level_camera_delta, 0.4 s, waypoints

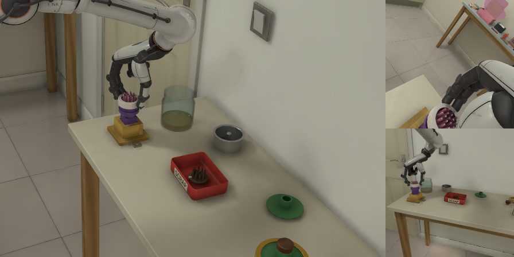R -104 824 1434, -1 100 1, -78 -1 62, 55, tips 21 27 176, 34 103 178, 9 103 178, -14 57 92, -30 56 83. Camera 1751, 5 54 84, 100 -9 0

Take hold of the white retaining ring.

R500500499500563501484t501515498i499492499m500492499r500500493l501501495
